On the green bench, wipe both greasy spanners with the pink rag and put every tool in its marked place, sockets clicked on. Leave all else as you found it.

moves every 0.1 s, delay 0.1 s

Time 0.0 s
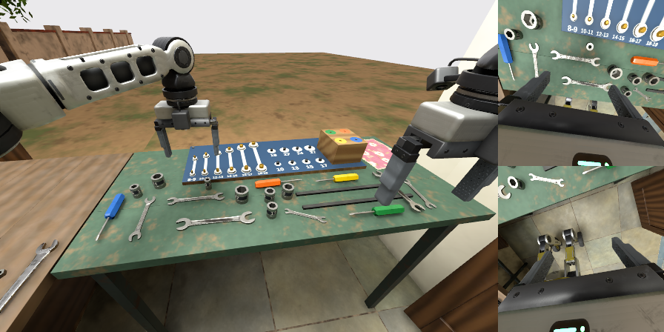C535 R565544297500600500600500507110e619490249 L467558351500600500600500507110e424513294 E496535

hold
B500500496
B500500487
B500500474
L501500500 B500500461
R501500499 L502500500 B500500449
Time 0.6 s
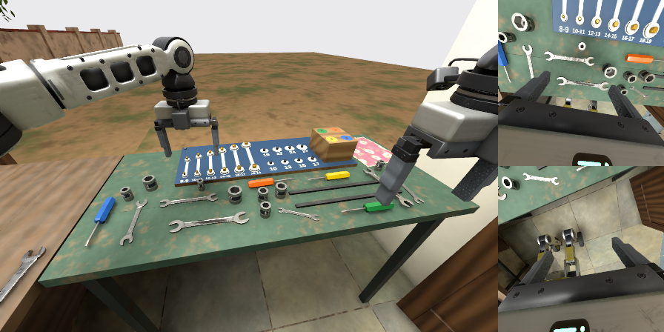C535 R565544297500600500600500507110e619490249 L467558352500600500600500507110e424513294 E496535

B500500439
L501500500 B500500432
B500500427
B500500425
B500500424
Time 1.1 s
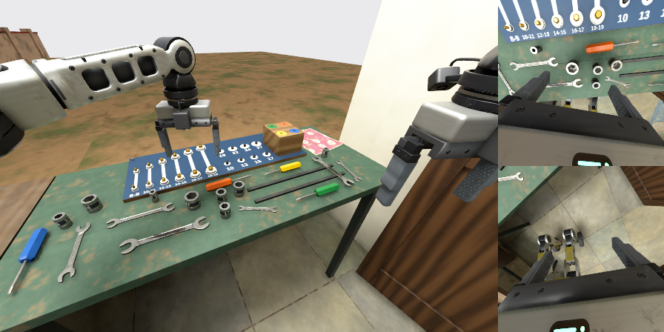C535 R565544296500600500600500507110e619490249 L467558352500600500600500507110e424513294 E496535

L500500500 B500500426
B500500431
B500500438
R500500500 B500500447
B500500458
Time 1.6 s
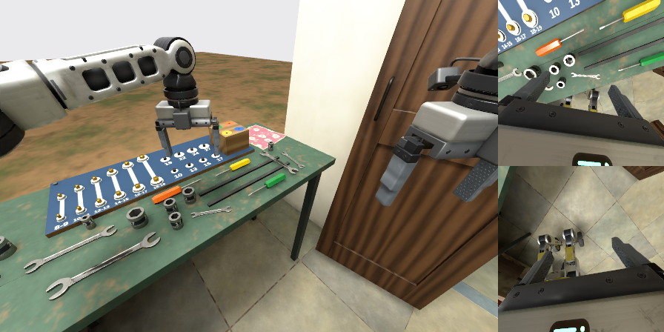C535 R565544296500600500600500507110e619490249 L467558352500600500600500507110e424513294 E496535

L499500500 B500500471
R499500501 B500500484
L498500500 B502500492
B510500488
B523500475
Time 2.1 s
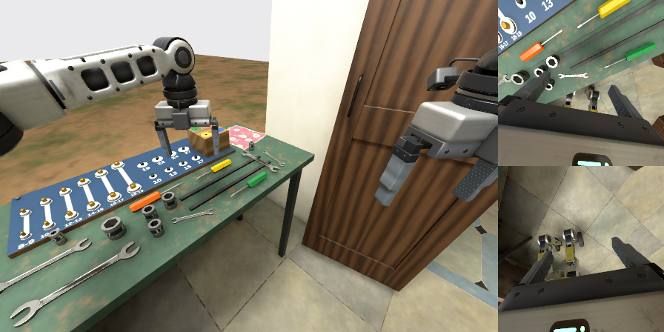C535 R565543297500600500600500507110e619490249 L467558352500600500600500507110e424514295 E496535

B536499459
L502501502 B547498446
R501500500 B555497437
B560496431
B563495427
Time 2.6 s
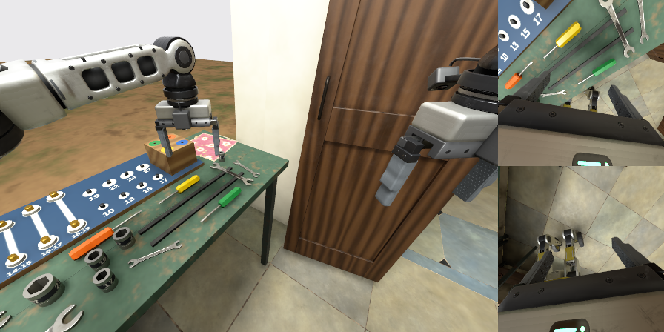C535 R565543296500600500600500507110e619490249 L467558352500600500600500507110e424513294 E496535

L501500500 B563495427
B560496430
B555497436
B547497444
B537498456
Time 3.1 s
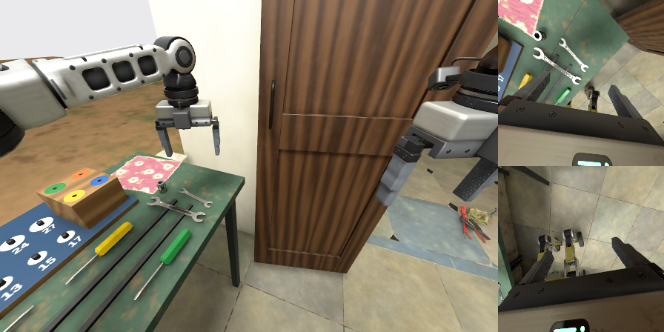C535 R565543296500600500600500507110e619490248 L467558352500600500600500507110e425513294 E496535

L499500499 B525499470
B513500485
R499500500 L498499499 B503500498
R499500500 L499499499 B500500509
B501500517
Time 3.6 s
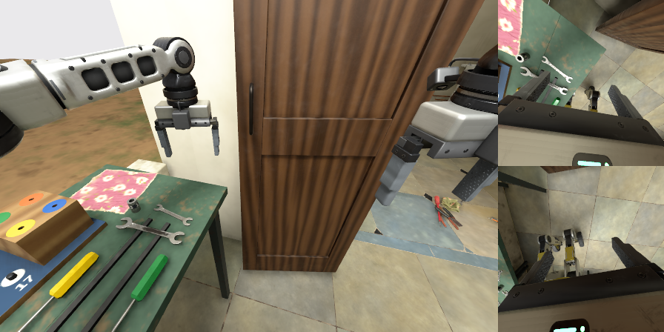C535 R565544297500600500600500507110e619490249 L467558352500600500600500507110e424514295 E496535

B502500525
L499501500 B503500533
B504500541
R499500500 L499500500 B505500548
B505501555
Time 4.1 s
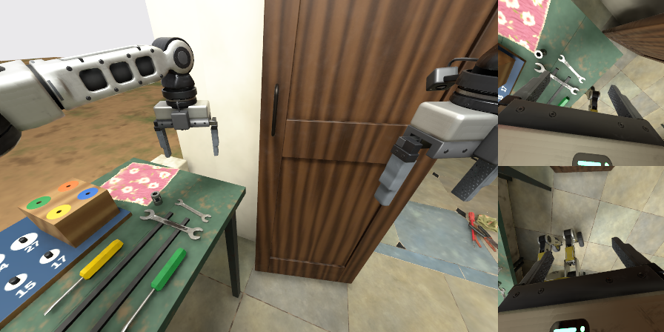C535 R565544297500600500600500507110e619489249 L466558351500600500600500507110e424514294 E496535

B506501561
B506500566
R500500501 L499500500 B506500571
B506500575
B507501579
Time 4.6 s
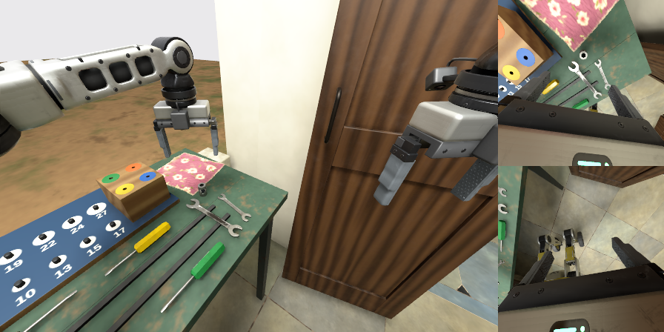C535 R565544297500600500600500507110e619489249 L466558351500600500600500507110e423514294 E496535

B507501581
B507501583
B507500584
B507500584
B507500582
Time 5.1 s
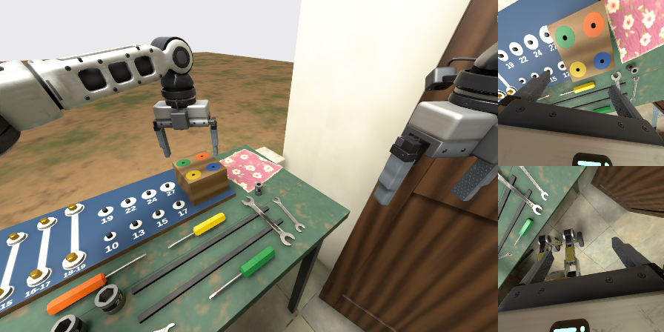C535 R565544297500600500600500507110e619489249 L466558351500600500600500507110e423514294 E496535

B507501580
B507501578
B507501575
B506500570
B505500565
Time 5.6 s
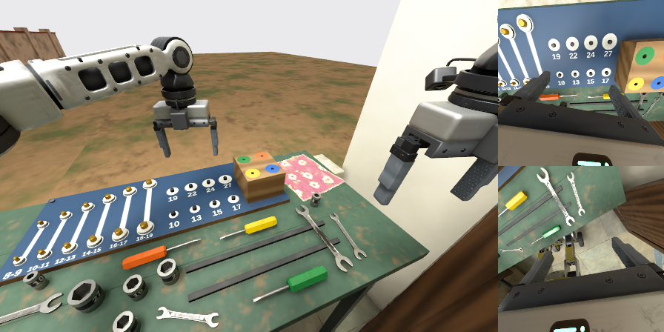C535 R565544297500600500600500507110e619489249 L466558351500600500600500507110e423514294 E496535

B505500560
B505500554
R500500500 B504500547
L501500500 B503500539
B503500531
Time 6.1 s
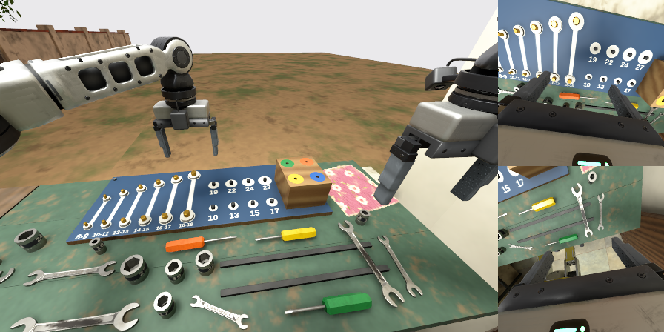C535 R565544297500600500600500507110e619489249 L466558351500600500600500507110e423514294 E496535

L501500500 B502500524
R501500500 B501500516
R501500499 L501500500
hold
hold
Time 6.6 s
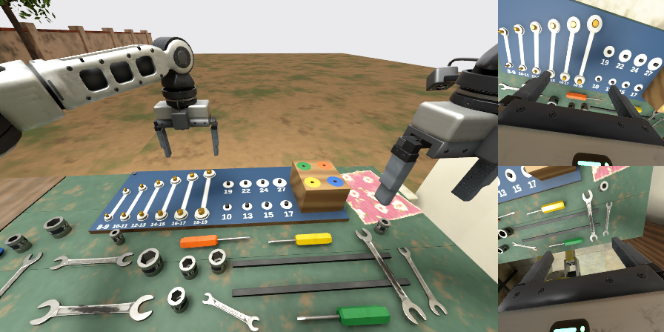C535 R565544297500600500600500507110e619490249 L467558352500600500600500507110e424514294 E496535

L500500500
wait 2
E498506
E490526
E479553
E471573
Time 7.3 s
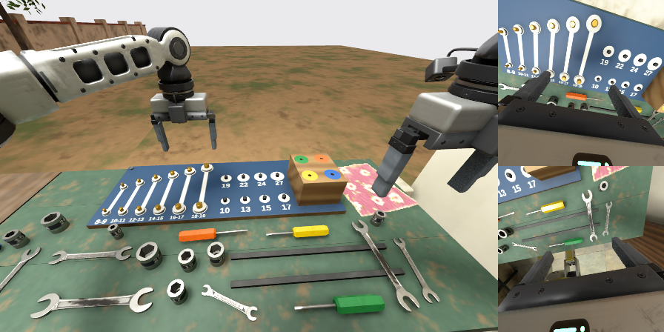C540 R562542300500600500599500510110e618488254 L462556351500600500599500510110e422512293 E494540

E471573
E480551
hold
hold
hold
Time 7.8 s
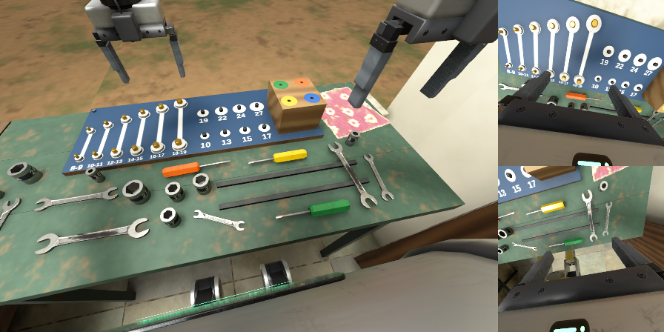C555 R555536310500600500598500521110e615482270 L450551351500600500598500521110e415506289 E488555

hold
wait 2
L493499492
L485498483
L475496473
L468495465
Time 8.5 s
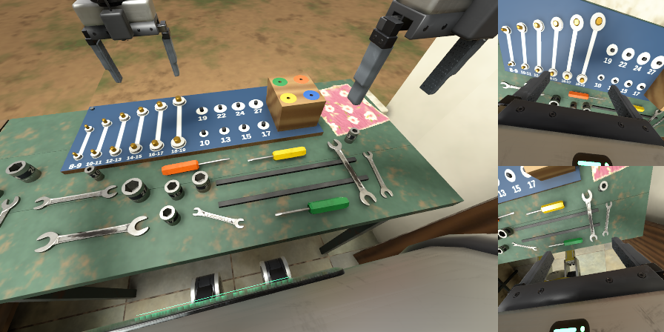C555 R555536310500600500598500521110e615482270 L446551346500600500598500521110e407506283 E488555

L464494460
L464493458e461498461
L464493458
L464494458
L463494459
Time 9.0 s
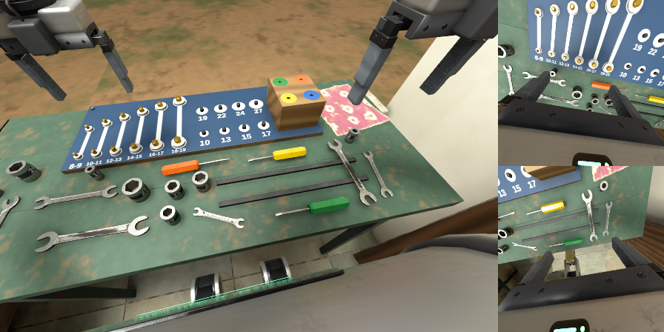C555 R555536310500600500598500521110e615482270 L427547325500600501598500521110e386507263 E488555

L463494459
L464494459
L464494459
L463494459
L463494459
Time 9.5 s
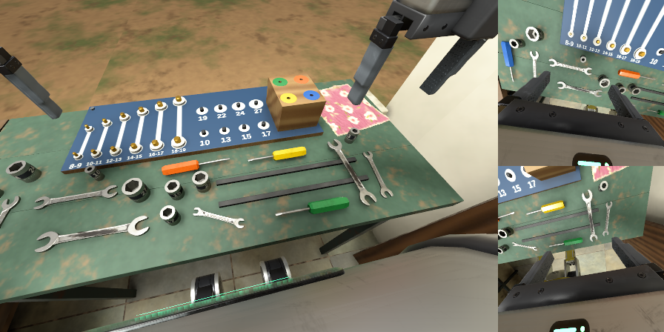C555 R555536310500600500598500521110e615482270 L407544303500600501598500521110e376512238 E488555

L464494459
L466495461
L473496469
L481497479
L491498490
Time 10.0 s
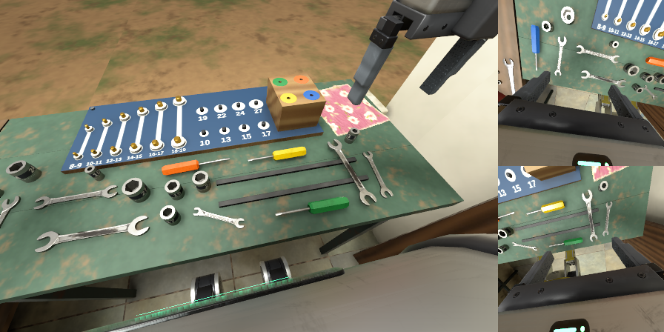C555 R555536310500600500598500521110e615482270 L390542283500600500598500521110e374518219 E488555

L497500497
hold
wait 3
R501500501
R503499502500502501500
R506498505501503502500
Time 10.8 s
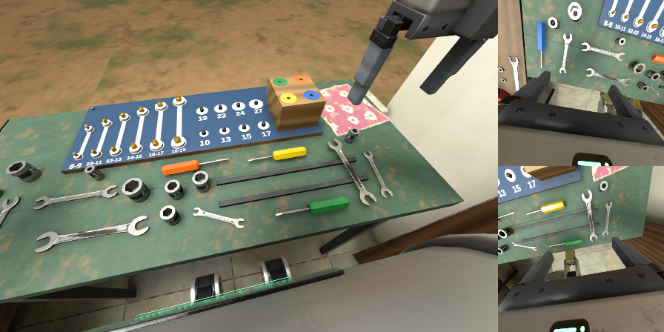C555 R555536311500600500598500521110e615483270 L388542282500600500598500521110e374518218 E488555

R509497507502505502500e505504493
R512497509502507503500e506504491
R516496511502508504500e508508490
R519496513502509505500e510512490
R522497514503510505500e511514489
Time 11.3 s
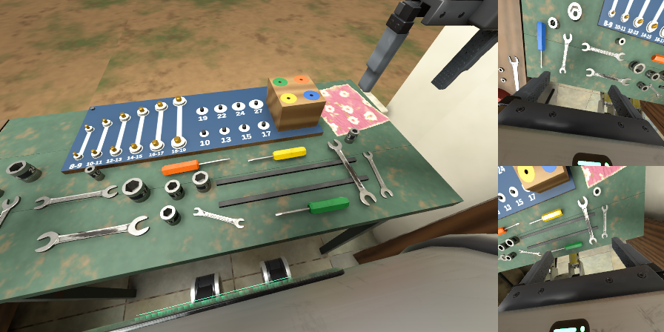C555 R561534315494600503599506509110e619487265 L388542282500600500598500521110e374518218 E488555

R524498515503511506500e512517489
R527500515502512507500e512519489
R528503515501512507500e511522492
R528505515501512508500e510524494
R527509515500511508500e510527495
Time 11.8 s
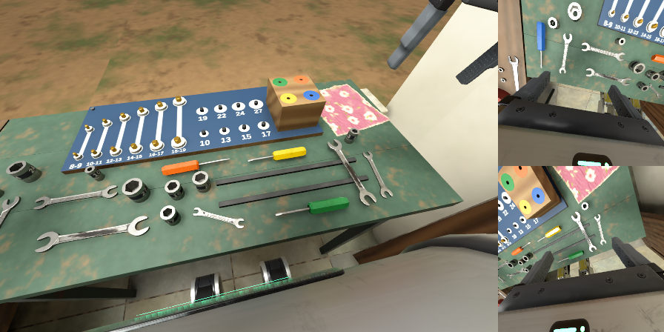C555 R575535323483598509598518488110e626499260 L388542282500600500598500521110e374518218 E488555

R526513515500510508500e508527498
R523517516499510508500e507529501
R519519517498509508500e505530505
R514522517497507507500e503530509 L500500500
R509525518496505506500e500528514
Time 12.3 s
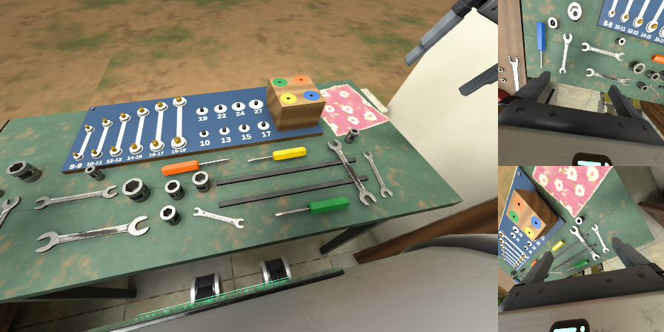C555 R587543332469594512590533470110e629514262 L388542282500600500598500521110e374518218 E488555

R505525519496504505500
R501526519496502504500e495525522
R496524520496501502500
R492522521496500500500e489523529
R489519522496499498500e489506527
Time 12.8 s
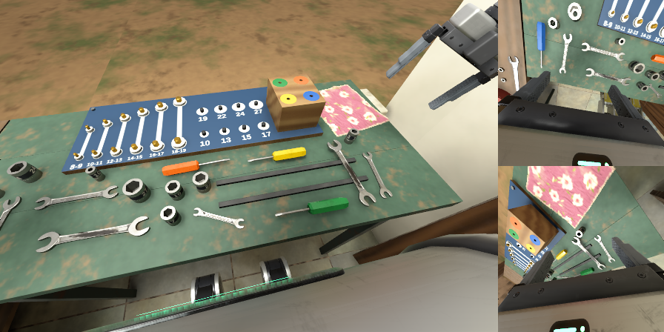C555 R588557342462592506585537463110e625529274 L388542282500600500598500521110e374518218 E488555

R489514521497498496500e489494526
R489511520497497495500e488493525
R490508520498497494500e486493527
R492505520498498492500e485494525
R494501518499498491500e486491522
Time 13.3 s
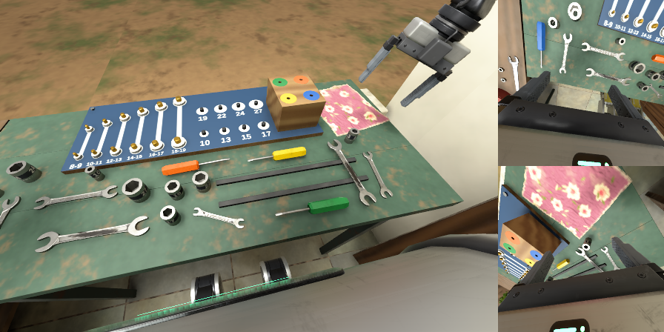C555 R582563354470595499590527465110e618526288 L388542282500600500598500521110e374518218 E488555

R495498517500498491500e486489520
R497495516501498490500e486487517 Le501498499
R499494514501499490500e487487515
R501492513501499491500e488486513
R502491512501500492500e489486511
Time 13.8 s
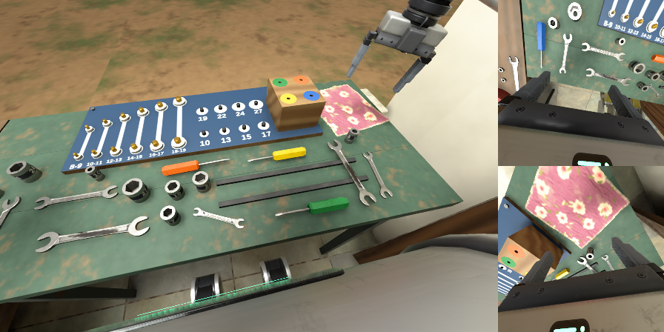C555 R581561362488599498594511468110e611519297 L388542282500600500598500521110e374518218 E488555

R503492510501500493500e491489508
R503492507501500494500e493491506
R502493506501500495500e495493503
R501495504501500497500e497493501
R501498502501500498500e499495500
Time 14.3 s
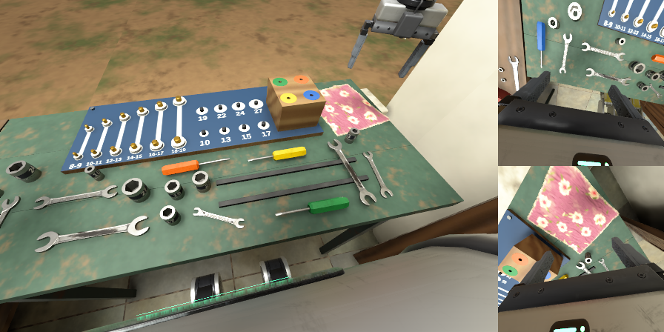C555 R582557367499600499595501468110e607514300 L388541282500600500598500521110e374518218 E488555

Re500499500
hold
R500500500
hold
R500501501500500500495
R499508505
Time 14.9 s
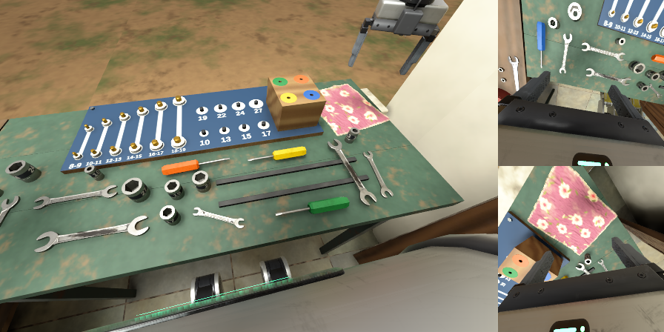C555 R582556367500600500595500468110e607514300 L388541282500600500598500521110e374517218 E488555

R498516510500500500490
R496526517
R496531521500500500495
R496527518
R497518512
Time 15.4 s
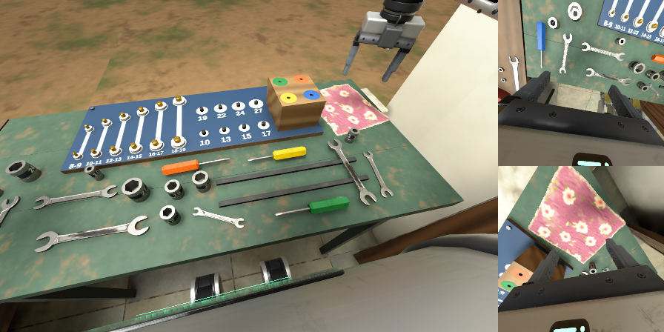C555 R581568374500600500595500468090e601518306 L388541282500600500598500521110e374517218 E488555

R499509505
hold
hold
hold
R500508501
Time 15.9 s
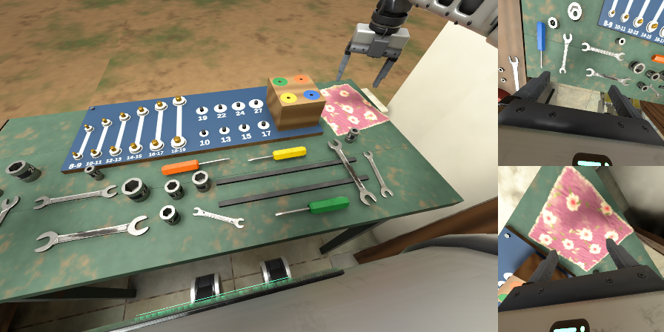C555 R580571377500600500595500468090e600519307 L388541282500600500598500521110e374517218 E488555

R500517501
R500528501
R500533501
R500535501
R500532501
